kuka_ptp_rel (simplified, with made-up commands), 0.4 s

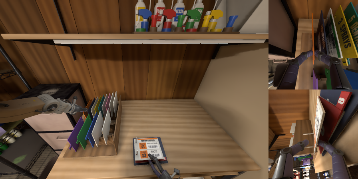R joints 7 30 -90 86 56 3 -144, 333 -105 872, 86 49 -17, -18 -3 -98, 24, tips 0 -21 145, 0 20 146. L joints 90 37 -125 61 -24 -1 -144, 634 384 976, 61 -6 -79, 1 -100 9, 0, tips 0 10 146, 0 -7 147. Torso joints 611. Base. Head -2 32. Camera 105 -2 1503, 85 -3 -53, -3 -100 0

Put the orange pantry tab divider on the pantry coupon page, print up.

R: PTP_REL {A1 0.69, A2 1.09, A3 0.04, A4 2.28, A5 -1.52, A6 -2.55, A7 0.35}
R: GRIP(24.3)
R: SET_index({index_x 0.0, index_y -1.5, index_z -0.1})
L: PTP_REL {A1 0.01, A2 0.02, A3 0.00, A4 0.05, A5 0.00, A6 -0.03, A7 0.00}
L: GRIP(0.0)
L: SET_thumb({thumb_x 0.0, thumb_y -19.0, thumb_z -14.3})
L: SET_index({index_x 0.0, index_y 25.1, index_z -21.2})
